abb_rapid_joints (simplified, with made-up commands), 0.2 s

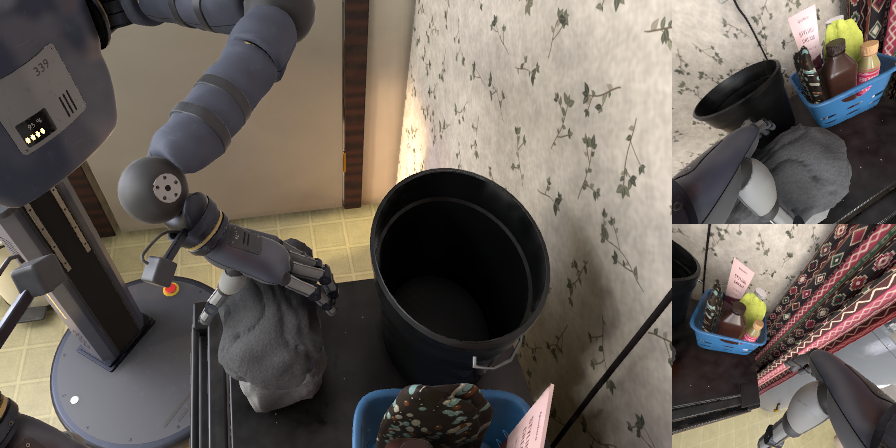R joints 91 56 -59 90 -109 89 -152, 603 -345 304, 0 0 -100, 100 0 0, 96, tips 15 -12 123, 21 106 124, 4 106 125, -13 107 122, -28 104 102. L joints 101 2 -98 91 64 -93 126, 547 -77 156, 11 -17 -98, -84 -54 0, 96, tips 20 29 113, 21 -130 108, 4 -129 107, -13 -131 104, -30 -124 85. Torso joints 749. Camera 812 -349 815, -31 53 -79, 87 50 -1
T_ROB_R: MoveAbsJ [90.7,56.3,-59.0,89.8,-109.1,89.5,-151.8], v10, fine, tool0;
T_ROB_R: g_MoveTo 96.0;
T_ROB_R: Set_thumb [15.0,-12.0,123.1];
T_ROB_R: Set_index [21.1,105.6,124.2];
T_ROB_R: Set_middle [4.0,106.3,125.3];
T_ROB_R: Set_ring [-12.5,106.7,121.6];
T_ROB_R: Set_little [-28.2,104.3,102.2];
T_ROB_L: MoveAbsJ [100.9,2.5,-98.5,91.4,63.7,-92.7,125.9], v10, fine, tool0;
T_ROB_L: g_MoveTo 96.0;
T_ROB_L: Set_thumb [19.7,29.1,113.2];
T_ROB_L: Set_index [20.6,-130.4,107.7];
T_ROB_L: Set_middle [4.3,-128.7,107.0];
T_ROB_L: Set_ring [-12.9,-131.3,104.4];
T_ROB_L: Set_little [-30.2,-123.8,85.0];
Set_torso [748.8];

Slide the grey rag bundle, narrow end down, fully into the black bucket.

T_ROB_L: MoveAbsJ [99.7,2.3,-99.3,91.4,62.5,-92.1,126.7], v60, fine, tool0;
T_ROB_L: Set_thumb [17.5,44.6,93.8];
T_ROB_L: Set_index [20.6,-132.4,104.7];
T_ROB_L: Set_middle [4.3,-131.7,107.0];
T_ROB_L: Set_ring [-12.9,-131.0,104.0];
T_ROB_L: Set_little [-30.6,-125.7,82.8];
